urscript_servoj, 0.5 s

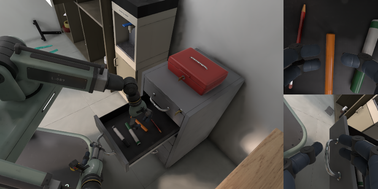R joints 0 65 8 55 -98 -76, 348 28 130, -37 81 -45, 55 58 60, 24, tips 0 -21 146, 12 20 147, -12 20 147. L joints 14 71 23 13 -56 31, 528 244 42, 30 -12 -95, -61 -79 -9, 27, tips 0 23 129, 12 -21 130, -12 -21 131. Torso joints 330. Camera 559 -245 810, -7 66 -74, 99 15 5
servoj([0.0020, 1.1357, 0.008, 0.9663, -1.7181, -1.3204]) # right
rq_move(207) # right
set_thumb([0.000, -0.021, 0.146]) # right
set_index([0.012, 0.020, 0.147]) # right
set_middle([-0.012, 0.020, 0.147]) # right
servoj([0.2490, 1.2333, 0.023, 0.2311, -0.9780, 0.5409]) # left
rq_move(201) # left
set_thumb([0.000, 0.023, 0.129]) # left
set_index([0.012, -0.021, 0.130]) # left
set_middle([-0.012, -0.021, 0.131]) # left
set_torso([0.330])

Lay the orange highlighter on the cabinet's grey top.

servoj([0.2605, 1.1536, 0.040, 0.2478, -0.9033, 0.5051]) # left
set_thumb([0.000, 0.022, 0.129]) # left
